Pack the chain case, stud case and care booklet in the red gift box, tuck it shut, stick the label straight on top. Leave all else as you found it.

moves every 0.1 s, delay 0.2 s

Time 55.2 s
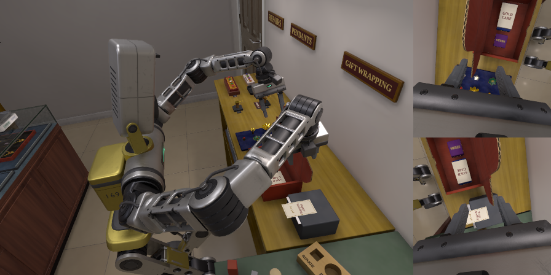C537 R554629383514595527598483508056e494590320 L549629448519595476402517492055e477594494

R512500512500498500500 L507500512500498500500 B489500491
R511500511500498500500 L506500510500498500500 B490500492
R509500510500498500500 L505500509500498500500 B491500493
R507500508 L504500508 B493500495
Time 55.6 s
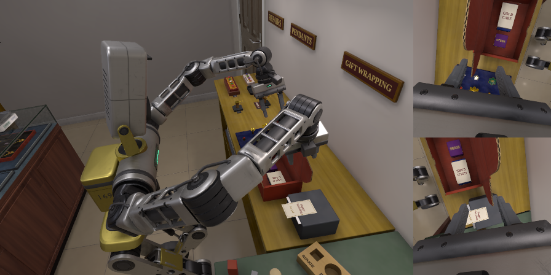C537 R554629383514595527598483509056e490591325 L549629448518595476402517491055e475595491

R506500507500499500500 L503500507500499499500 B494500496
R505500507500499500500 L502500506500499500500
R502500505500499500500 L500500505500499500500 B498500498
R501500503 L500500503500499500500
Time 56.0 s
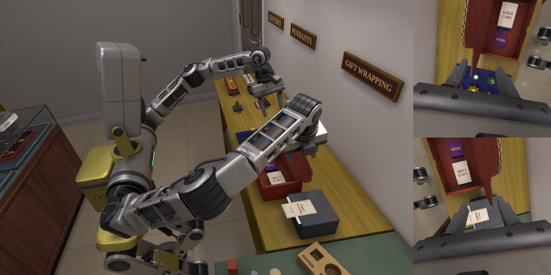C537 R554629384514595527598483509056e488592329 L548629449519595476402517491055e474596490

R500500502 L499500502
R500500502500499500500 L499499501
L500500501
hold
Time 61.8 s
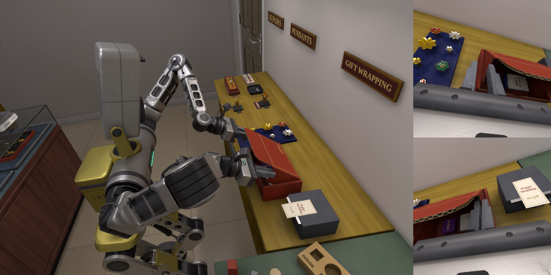C537 R536651393590542508507504400002e483585330 L527648445587548503507495400020e459589501

L522491519493514512540e480522522
L527490512493513512540e495510508
L528490505493513512540
L528491493492513512540
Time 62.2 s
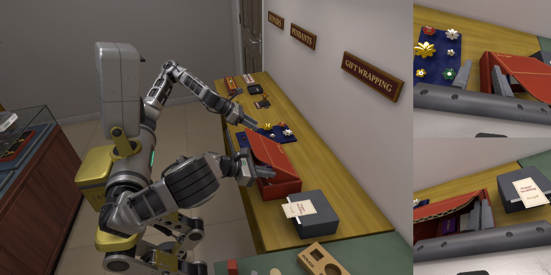C537 R536651393590542508507504400002e483585330 L534645454576562481489485402055e446600518

L526494483492513512530
L524497476492513512500
L522499473492513512500
L518502471492514512500
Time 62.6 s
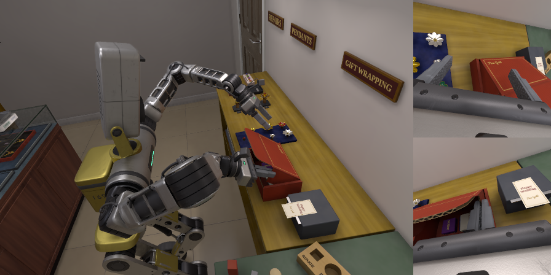C537 R536651393590542508507504400002e483585330 L546641450558572461475470408110e454601514

L513506469492513512500
L508511467492513512500
L505514466492513511500
L505515467492512511500
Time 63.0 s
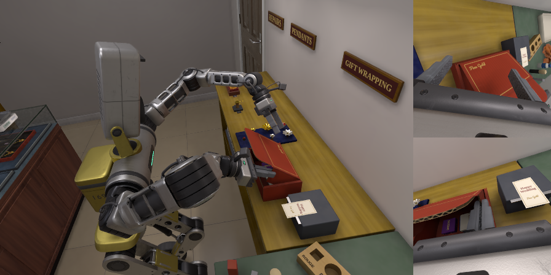C537 R536651393590542508507504400002e483585330 L553643437534575443464454419110e469606504

L505516469493510510500
L504520471495507507500
R500501500500500500518 L503523474497504504500
R499500500 L502522478499502502500
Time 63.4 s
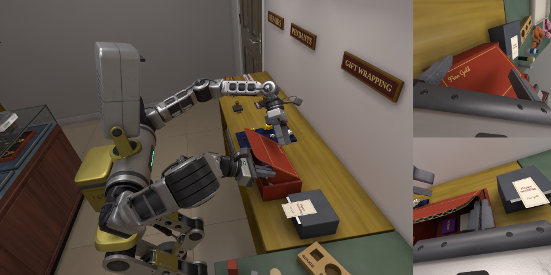C537 R536651393590542508507504400002e483585330 L554650423511572431460440431110e481614490

R497498500 L501518483
R489493500 L499513489
R481489501500500502500 L498507494
R473484507499499504500
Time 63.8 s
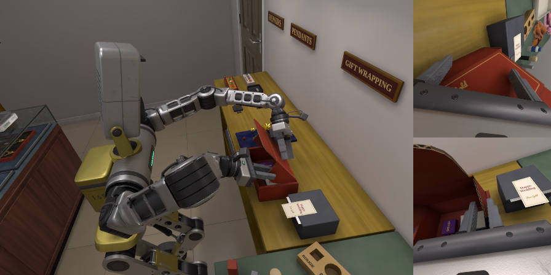C537 R535651392590542508507504400020e483584330 L555658414507571430460438433110e485620483

R468479513498499507480e482479505 L499501500
R470475521498499510500e480478509
R475473528497499512500
R484472535497498512500
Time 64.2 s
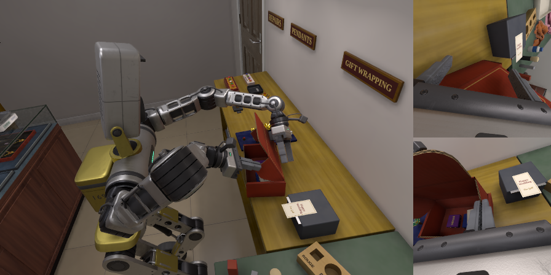C537 R523643397586550508508503400002e477578331 L554660413507571430460438433110e485621483

R493473537498498512500
R500479533499499510500
R503485530499496508500
R505494515499498505500
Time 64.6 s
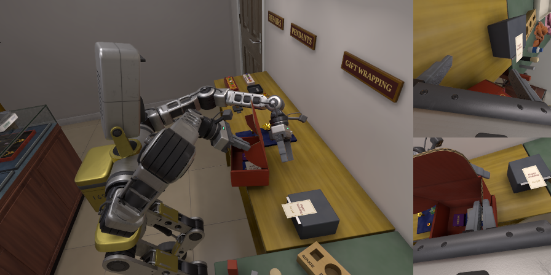C537 R518631411576565507508501400000e473573338 L554659413508571430460438433110e485620483

R503498505
hold
R500500500500500500500
hold
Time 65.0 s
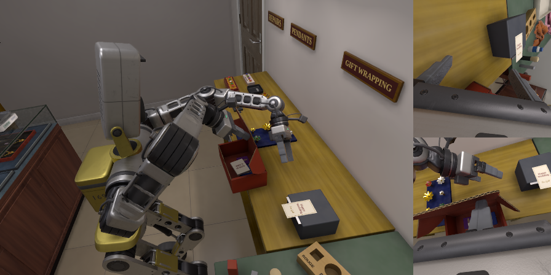C537 R519629417572569507510500401000e474573343 L554660413507571430460438433110e485620483

R501500500 L500500500
R502500500
hold
R501500501
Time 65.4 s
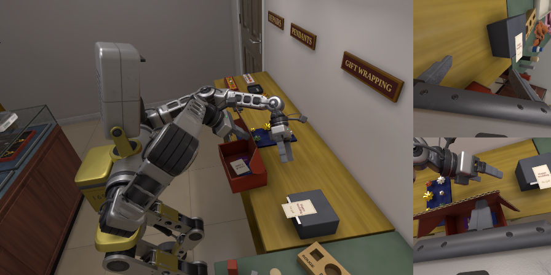C537 R519629417571570507510500401000e475573343 L554660413507571430460438433110e485620483

hold
hold
R495502497500499501500 L501495506502500498500
R488505494500499502534 L502489513505501497500
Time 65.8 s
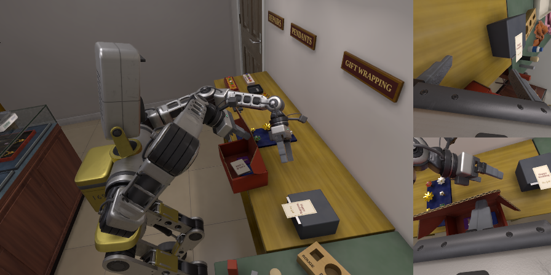C537 R520629417571570507510500401000e475574343 L554659413507571430460438433110e485620483

R482511490499498505500 L503481523509501495500
R479519487498498507500 L503475531512501492500
R480527483499498508500 L502472537514502491500
R482532481499497508500 L500472540514502491500
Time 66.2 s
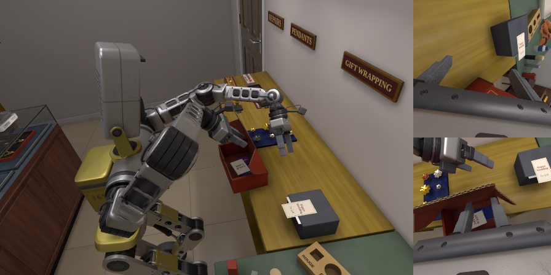C537 R514632414568573508512500401034e475574340 L555653420512577437455447428110e484616484

R485535480498497508500 L496474542515502490500
R487536482498497508500e508510488 L491476543515502490500
R492534486499498508500e508511491 L488478544515501491500
R498531490499498508500 L487480544515501491500
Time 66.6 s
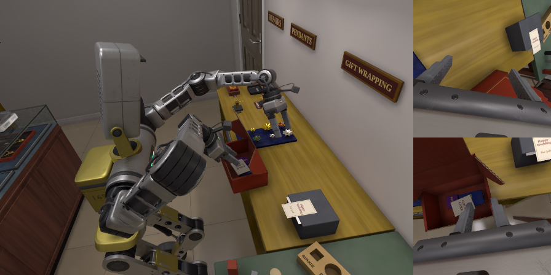C537 R506646406558581509516500401034e477577334 L555642438523586454447471420110e478606491

R502524495499498506500 L486480544515502490500
R504515499499499503500 L486479543515502490500
R503506500 L487481540514501492500e475487516
R501502500 L489484535512501493500
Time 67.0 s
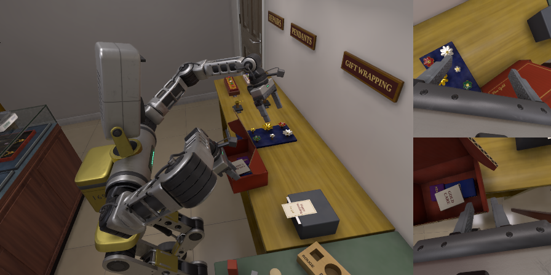C537 R506658402550586510519500402034e481583330 L549633457536589473442498418110e467599501

L492488525508501495500
L495493515505501497500
L498497507
L500500502501500500500
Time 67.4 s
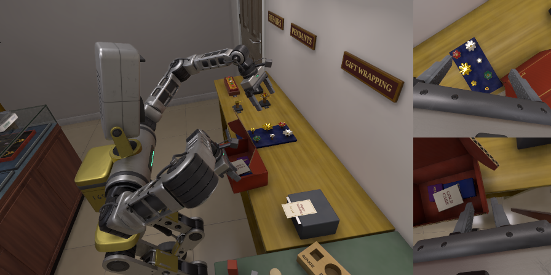C537 R506659403550586510519500402034e482584331 L545626471544588485442516420110e458595508

hold
hold
R502504500
R505509501
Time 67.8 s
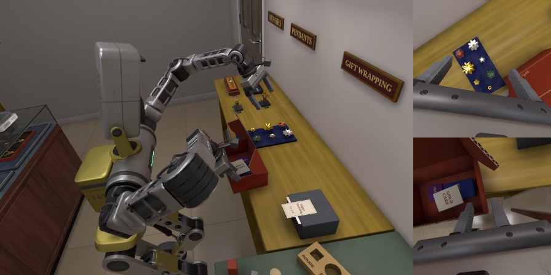C537 R506659403550586510519500402034e482584331 L545626472545588487442518421110e457595509

R508515502
R510518502
R509516501
R506512501
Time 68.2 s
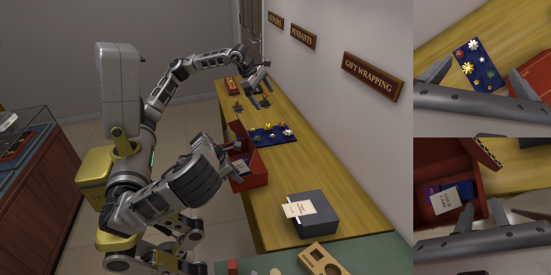C537 R509664403550586510519500402034e484586332 L545626472545588487442518421110e457595508

R503506501
R501502500
R500500500
R500500500500499500473
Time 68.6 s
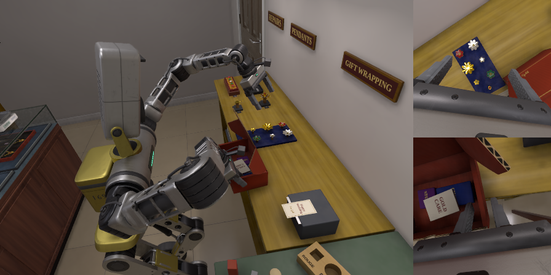C537 R511668403550586510519500402034e487589333 L545626472545588487442518421110e457595508

hold
hold
hold
hold
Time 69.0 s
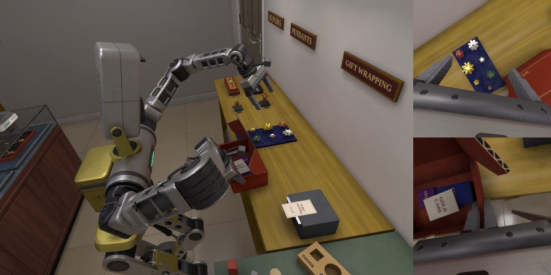C537 R511668403550586510520500402009e487589333 L545626472545588487442518421110e457595508

R500500500500500501497
hold
hold
R500501500500500500500
hold
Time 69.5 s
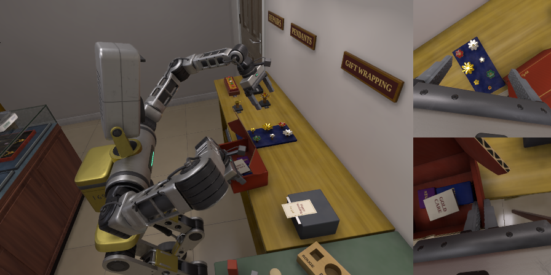C537 R511668403549587510520500402009e487589333 L545626472545588487442518421110e457595508

hold
R501500500
R504500499
R508500497500501500500
R511500494500502500500 L500500500500500500460
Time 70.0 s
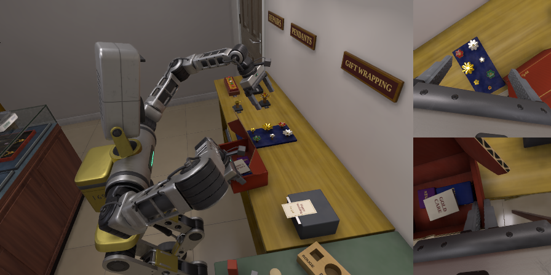C537 R511668403549586510520500402009e487589333 L545626472545588487442518421110e457595508

R515500492500502500500e499500494 L500500500500500500460
R520500490500502500500 L500500500500500500463
R524500489500503500500 L500500500
R526500488500503500500
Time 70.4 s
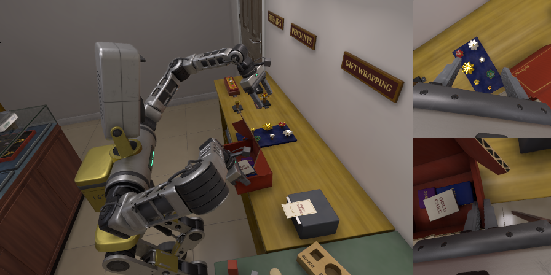C537 R516668401550586509518500402009e487590331 L545626472545588487442518421070e457595508

R526500487500503500500
R526500487500503500500
R524500489500503500500
R521500490
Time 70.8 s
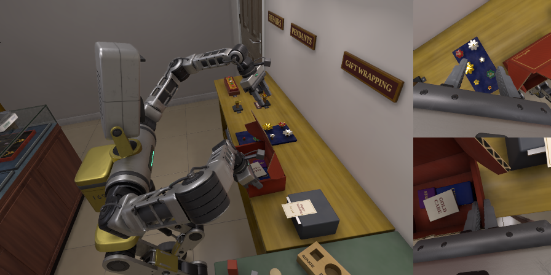C537 R527668396550586507514500401009e487592326 L545626472545588487442518421056e457595509

R515500492500502500500
R510500495
R505500498
R503500499
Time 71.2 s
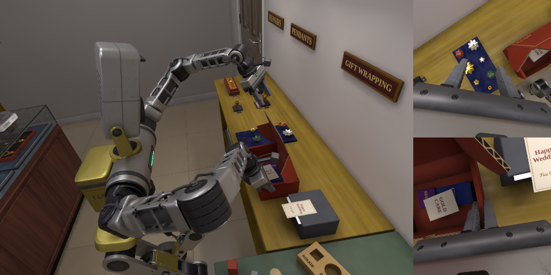C537 R535668391550586506511500401009e487595324 L545626472545588487442518421056e457595509

hold
R500500500
hold
hold
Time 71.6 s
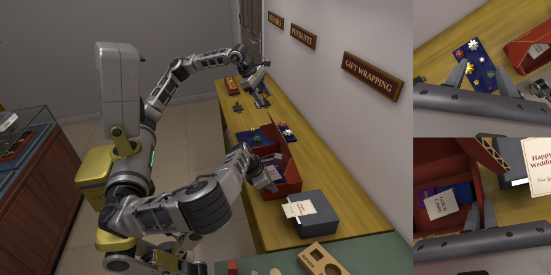C537 R537668390550586505510500401009e488595323 L545626472545588487442518421056e457595509

R500500500500500500525 L499501496
L497501491500500499478
L495502485
R499499500 L493503481500500498500
R498497500e497495502 L492504477
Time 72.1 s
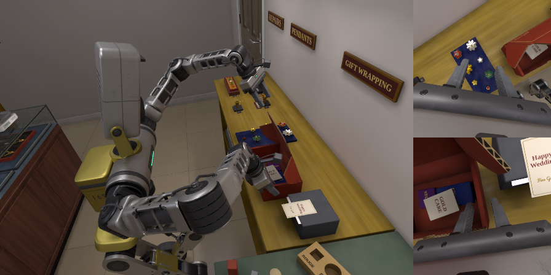C537 R537668390550586505510500401034e488595323 L544626469545588487442518421037e457595509

R496492500 L491504475500500498500
R493483499499497500500 L491505474
R491474497498494500500 L491505475501500498500
R493469496497490499500 L493505476501501498500e501493494
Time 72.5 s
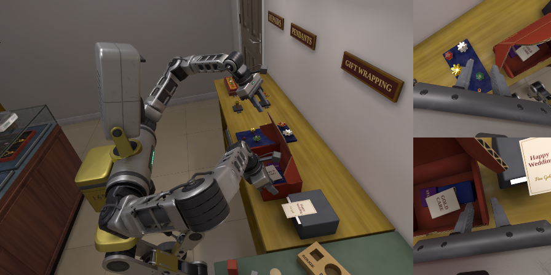C537 R536666390550586506511500401034e486593324 L540628459548587487443520421034e456594508

R496467496496486498500 L495506478500501498500e502493493
R499466496495483498500 L497507482
R501466496494482497500 L499506488
R504468497494482497500 L500504494
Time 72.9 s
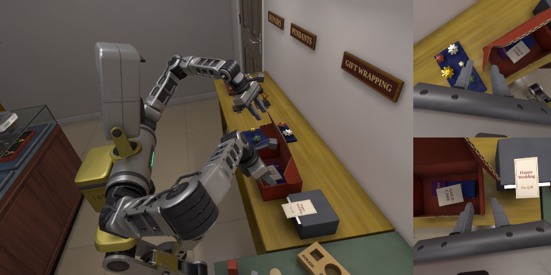C537 R533652389550586510528495404034e481589318 L537631449550586487443522421034e457591505

R507469498495482498500
R512472499495481498500
R517476500495482497500
R518484501495484498500
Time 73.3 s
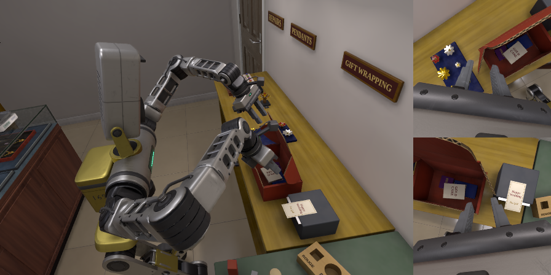C537 R535638387550585517552486416034e477588313 L537632447550586487443522421034e458591504

R516491501496487498500e504501504
R511496501498492499500
R506499501499497499500 L500500500
hold
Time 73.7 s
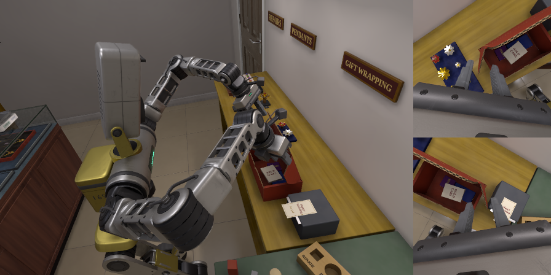C537 R542632387548585522569479431034e479589314 L537632447550586487442522421034e458591504

hold
R500500500500500500500
hold
R500501500 L501501500
R503506501 L504506499
R507512503500501500500 L507511498500499500500
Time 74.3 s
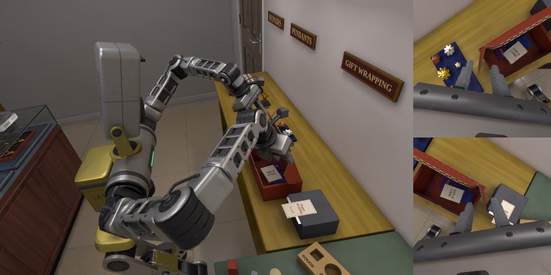C537 R543632388548585522570479432034e479589314 L537632447550586487442522421034e458591504

R510518505 L510517497
R511519506501501500466 L512520497500499500466
R508514504 L509514498
R504506502500500500500 L504506499
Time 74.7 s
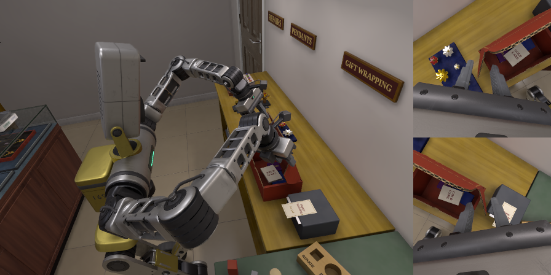C537 R546636389548585522569479431034e481591316 L540636446550586487443522421034e461592503

hold
L500501500499499500500
R500501501501504501500 L500501499498496500500
R500501502502508503500 L501501499497493501500
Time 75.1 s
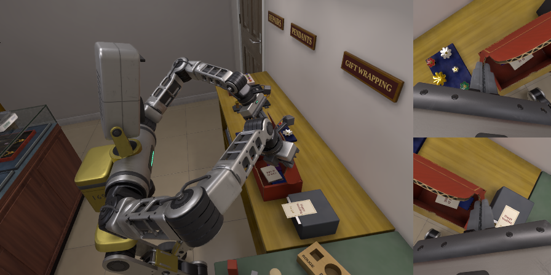C537 R548640390548585522569479431002e483592317 L542640445550586488444522420002e463593502

R501500502503512504500 L501500498496488502500
R501500503504515505500 L502500497495484502500
R501500503504518505500 L502500497494483503500
R501500504504519505500 L502500497494482503500
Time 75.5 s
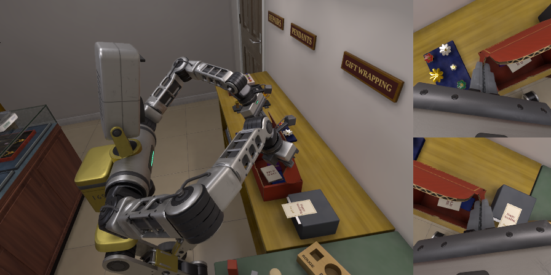C537 R548640390548585520561483423002e483592318 L542640445550586490453518414002e463592501

R501500504504518505500 L502500497494482502500
R500501504504518504500e499492514 L501500496495482502500
R498501503504518502500 L500501496495481500500
R497502503505518499500 L499502496495482498500e500491490
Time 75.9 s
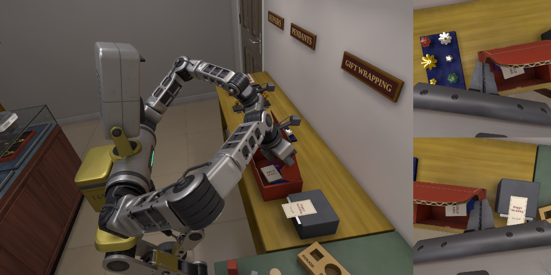C537 R549639392548587513539492408002e484590324 L543640444549587496477509403002e465590497

R495504503506517496500 L498503496495483496500
R493505502506515493500 L495504496496484494500
R491507501505510489500 L492505497497487491500
R489510499504506486500 L490507497499491488500
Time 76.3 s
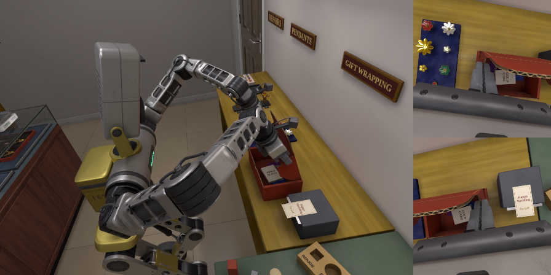C537 R547640393552585506513499401002e483586328 L543640442552585503504501400002e465587493

R488512498503503483500 L488510498500496485500
R487514497502500482500 L487512498501499484500
R488515497501499482500 L487513499502500484500
R489515497501499482500 L488514499503500484500
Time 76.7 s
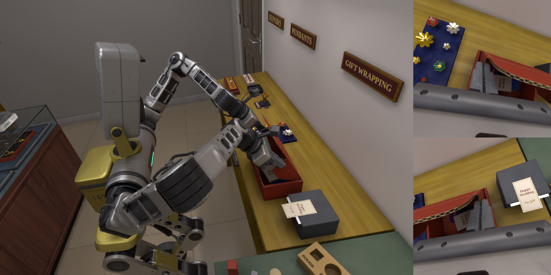C537 R543643393570572505503504400002e479582327 L539643441568573510517497402002e462583493

R491515498501499483500 L490514500503501484500
R493513498501499486500e509507510 L492513500502501486518e510507496
R495508499501499492500 L495508499501501490500
R497504500500500497500 L497504498501501494500
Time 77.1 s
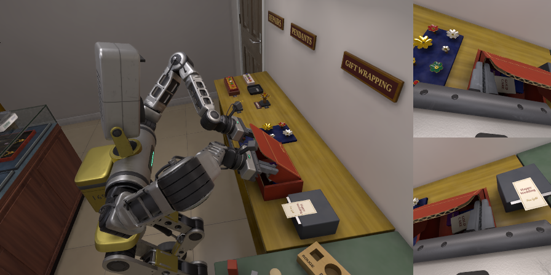C537 R538649393586550507506504400002e481583328 L533649440585552511515496401002e463585493

R499502500500500499500
L500501500
hold
R500501500 L500500500
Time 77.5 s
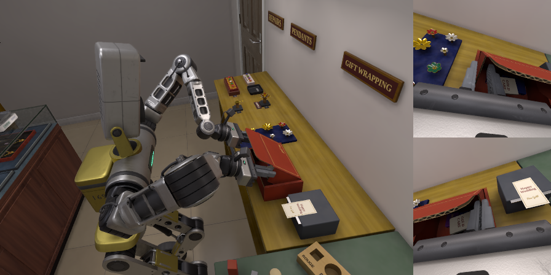C537 R537651393590542508507504400002e483584331 L532651440590542510513496401020e466587492

L499500500
L496498500
L493496502500501501500
L490494509499504503500e483502523
L490494516498507506500e473511540
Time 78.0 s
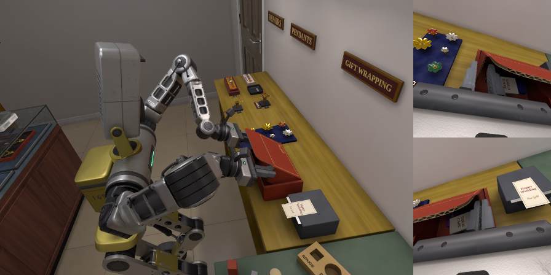C537 R537651393591542508507504400002e483584331 L531651440590542510513496401020e466587492

L497493523496510509500e464522551
L505494526495513511500e460529550
L514492524494514512500e467528537
L522490520493514512540e480521522
